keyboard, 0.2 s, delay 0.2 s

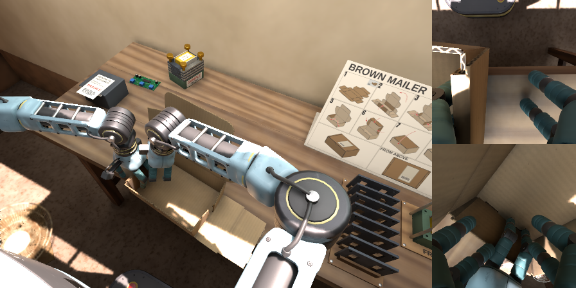R -133 588 353, -24 95 18, 14 22 -97, 62, tips 18 -39 131, 19 39 131, -19 38 131, -19 -19 129. L -209 653 354, -1 100 -3, -89 0 46, 57, tips 20 35 130, 19 -38 133, -19 -40 132, -19 28 131. Base. Camera 1512, 4 81 59, 100 -5 0

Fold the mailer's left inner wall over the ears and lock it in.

R> f6 s1 ring 0 -2 0 L> s1
